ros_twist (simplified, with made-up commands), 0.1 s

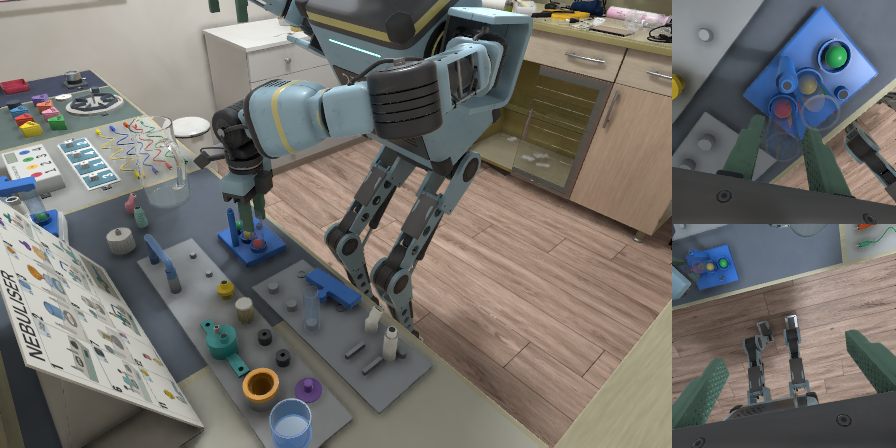R 396 -136 434, 0 0 -100, 0 -100 0, 110. L 511 95 91, -1 2 -100, -86 -50 0, 36. Base. Camera 835 755 613, -51 -62 -60, -78 63 0

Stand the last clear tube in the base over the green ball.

right_twist: {linear: {x: 0.000, y: 0.000, z: 0.000}, angular: {x: 0.00, y: 0.00, z: 0.00}}
right_gripper: {position: 0.110}
left_twist: {linear: {x: -0.001, y: 0.008, z: 0.101}, angular: {x: 0.00, y: 0.00, z: 0.00}}
left_gripper: {position: 0.036}
cmd_vel: {linear: {x: 0.000, y: 0.000}, angular: {z: 0.00}}
